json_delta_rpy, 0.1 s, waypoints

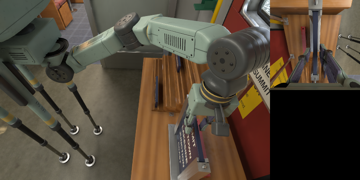R 750 -273 259, 0 0 -100, -100 3 0, 29. Base. Camera 607 -476 652, -8 64 -77, 100 7 -4

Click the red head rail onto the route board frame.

{"arm": {"position": {"x": 0.6, "y": 0.4, "z": 16.5}, "rotation": {"roll": 0.0, "pitch": 0.0, "yaw": 0.1}}, "base": {"forward": -0.4, "left": -0.4, "turn_left": 0.0}}
